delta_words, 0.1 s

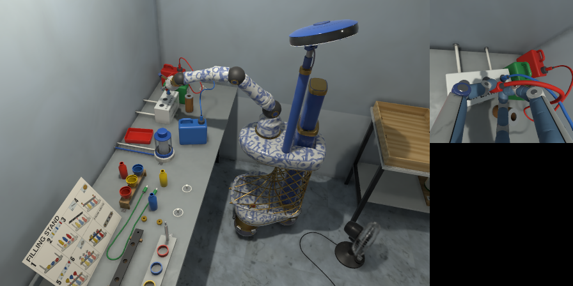R -264 1171 1788, -41 63 66, 76 -17 63, 8, tips 0 -18 145, 4 9 141, -6 7 144. Base. Camera 1415, 2 68 74, 100 -3 0

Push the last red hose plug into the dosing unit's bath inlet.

R left 32 down 19 away 24 tipaway 7 ccw 7 tipleft 2 open 33t500538471i469475461m536475455 B500500500
